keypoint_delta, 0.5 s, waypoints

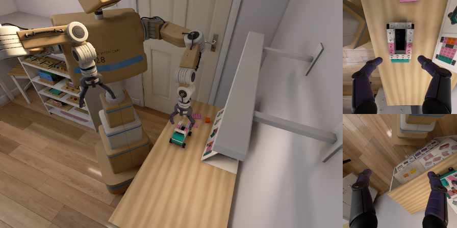R -315 580 670, 0 100 0, 89 0 46, 126, tips 0 -74 146, 0 74 147. L 89 746 685, -1 100 0, 93 0 -38, 81, tips 0 49 146, 0 -48 146. Base. Camera 1660, 3 70 72, 100 -5 0

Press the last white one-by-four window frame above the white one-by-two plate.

R500500500i500500500 L513501553512500535488499466t500501500i500500500 B500500500
